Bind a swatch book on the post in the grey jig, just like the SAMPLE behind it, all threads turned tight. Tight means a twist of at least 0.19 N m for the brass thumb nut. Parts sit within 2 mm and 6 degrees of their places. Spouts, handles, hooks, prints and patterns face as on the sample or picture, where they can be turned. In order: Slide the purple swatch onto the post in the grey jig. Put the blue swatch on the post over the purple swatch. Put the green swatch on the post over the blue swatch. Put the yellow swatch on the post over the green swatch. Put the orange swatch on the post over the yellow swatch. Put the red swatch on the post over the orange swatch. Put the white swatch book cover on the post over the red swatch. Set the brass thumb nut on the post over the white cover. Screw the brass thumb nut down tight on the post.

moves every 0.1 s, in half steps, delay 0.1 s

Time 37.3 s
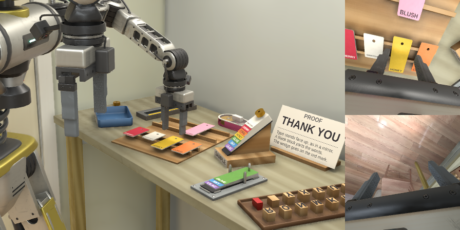C519 R465579458500600500523500597110e397514438 L501647631500600499577500436056e450563673

hold
L500500500
hold
L500504500
L500516502500498500500
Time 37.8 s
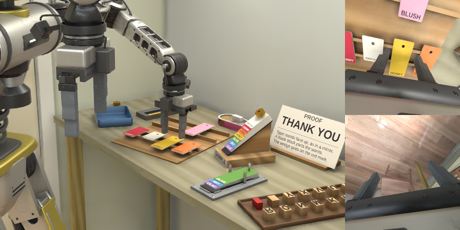C519 R466579458500600500523500597110e397514438 L501649632500600500577500436056e451563673

L498526502500498500497
L498522502500498500500
L500510502500498500497
hold
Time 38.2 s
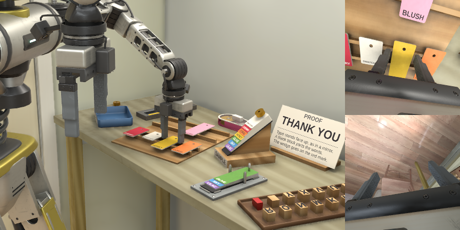C519 R466579458500600500523500597110e397514438 L501654632499600500578501437053e453564672

L500502500500500500497
hold
L500500500500500500497
L500494500
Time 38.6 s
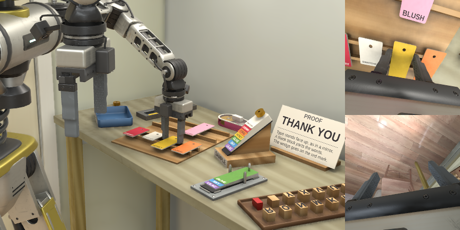C519 R466579458500600500523500597110e397514438 L501654632500600500578500437047e453564672

L500484500
L500474500
L500470500
L500480500
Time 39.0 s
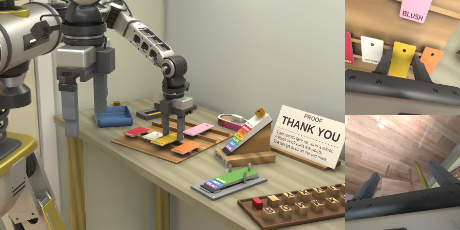C519 R466579458500600500523500597110e397514438 L501651632500600500578500437045e451563673

hold
hold
L500500500
L502498498
L511486487500502500500
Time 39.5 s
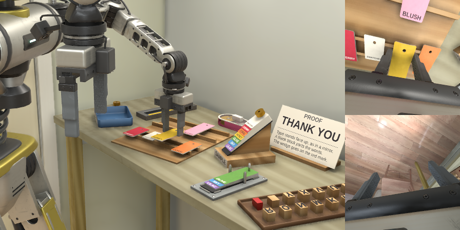C519 R466579458500600500523500597110e397514438 L501648632500600500578500437045e450563673

L523476470500504500500
L543472448500506500500
L562474428500508500500e583486458
L569476419500510500500e590482445
